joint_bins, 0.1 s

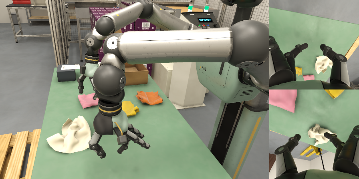R joints 121 15 -126 73 -58 32 24, 680 -100 137, 16 14 -98, -63 78 1, 68, tips 0 -49 145, 23 103 129, 0 36 147, -23 99 132. L joints 123 24 -132 69 -76 38 -47, 642 273 149, -1 0 -100, 100 8 -1, 34, tips 0 27 145, 23 -103 129, 0 -25 146, -23 -103 129. Torso joints 653. Base. Camera 708 689 587, -26 -84 -48, -96 27 4

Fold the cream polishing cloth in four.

126 128 128 126 131 126 126 99 128 130 128 128 128 128 128 126 128 128 128 128 128 128 128 128 128 128 128 70 128 128 128 128 128 128 128 128 128 128 128 128 128 128 128 128
